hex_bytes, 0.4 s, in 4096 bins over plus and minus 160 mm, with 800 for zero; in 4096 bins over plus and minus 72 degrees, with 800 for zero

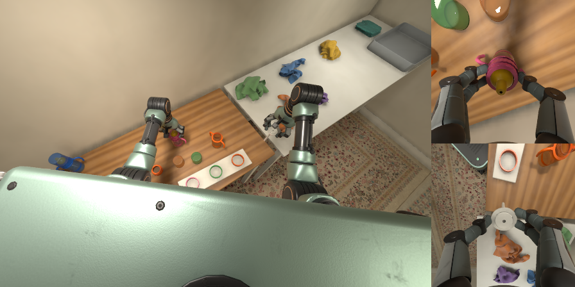R 254 641 361, -13 99 1, -68 -10 73, 37, tips 0 -27 145, 12 27 147, -12 27 146. L -217 763 410, 2 100 1, -100 2 3, 47, tips 0 32 145, 12 -32 146, -12 -32 146. Base. Camera 874, 0 91 42, 100 0 0

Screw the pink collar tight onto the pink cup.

800800800800800800D378008008008008008008008008007EE7FC8077F4819D5EBDC800800800800800800800800800800800800
